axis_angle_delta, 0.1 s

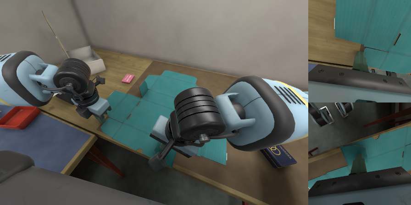R 357 16 32, 5 21 -98, 22 95 22, 0. L 412 272 12, 0 0 -100, -21 -98 0, 0. Base. Head 13 48. Camera 219 17 393, 65 15 -75, 22 -98 0

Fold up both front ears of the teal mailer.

right position: 0.1 0.4 -1.4; rotation: 0.85 -0.53 0.00 0.7
left position: 0.0 0.0 0.0; rotation: -0.99 -0.11 0.11 0.1
base: 0.0 0.0 0.0
head: 0.1 0.0
